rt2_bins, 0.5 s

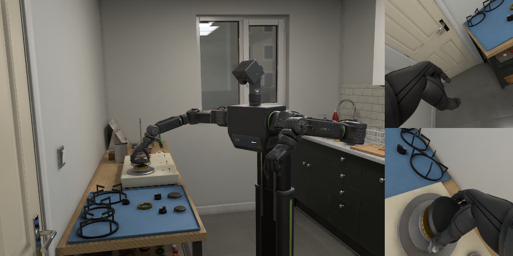R 410 -599 143, -4 1 -100, 99 -17 -4, 81, tips 13 -6 104, 18 95 100, 3 97 100, -11 94 100, -23 91 83. L 421 398 260, -1 0 -100, -97 25 1, 26, tips 13 -13 104, 12 -66 105, 5 -37 63, -8 -34 56, -18 -33 50. Base. Camera 1393 1135 609, -62 -77 -14, -78 63 -3

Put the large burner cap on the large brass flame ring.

0 128 128 127 128 128 128 20 127 128 129 128 128 128 128 128 128 128 127 128 128 128 128 128 128 128 128 128 128 173 128 128 128 128 128 128 128 128 128 128 128 128 128 128 128 128 128 128
